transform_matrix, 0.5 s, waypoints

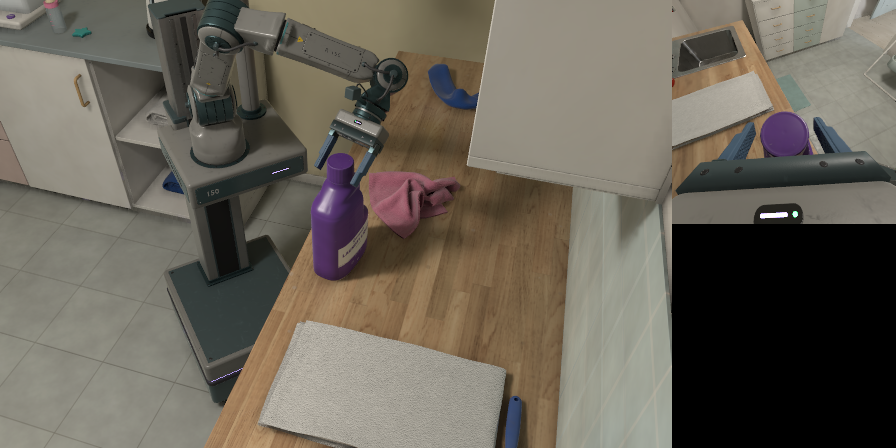R 565 109 267, 33 -71 -62, -91 -42 0, 83. Camera 1472 -361 1092, -64 33 -69, 46 89 -1
matrix: 0.265 -0.907 0.327 0.565 -0.562 -0.421 -0.711 0.109 0.783 0.005 -0.622 0.267; gripper: 0.083

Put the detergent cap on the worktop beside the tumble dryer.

matrix: 0.264 -0.906 0.332 0.564 -0.567 -0.424 -0.706 0.109 0.780 -0.002 -0.626 0.267; gripper: 0.043
